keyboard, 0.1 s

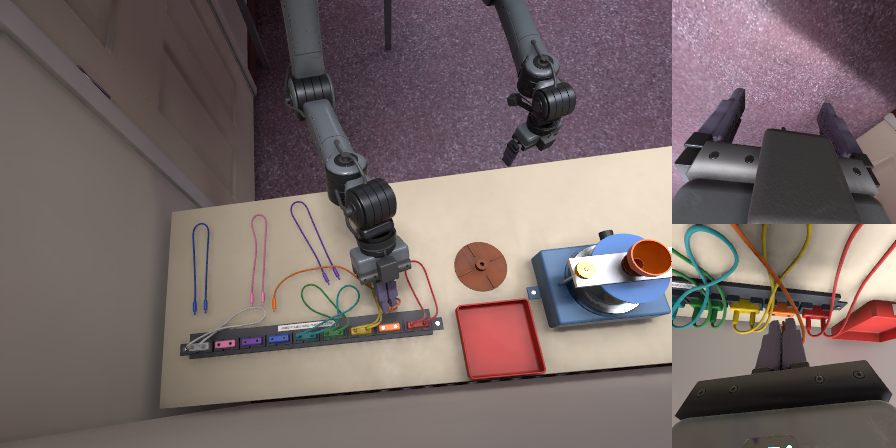R -1 787 140, 10 76 -64, 93 16 33, 7. L 375 1009 567, 0 100 0, -90 0 -44, 94. Base. Camera 1638, -12 93 35, 99 12 0

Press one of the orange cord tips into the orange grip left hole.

R> d3 f4 s7 i1 e3 l2 x6
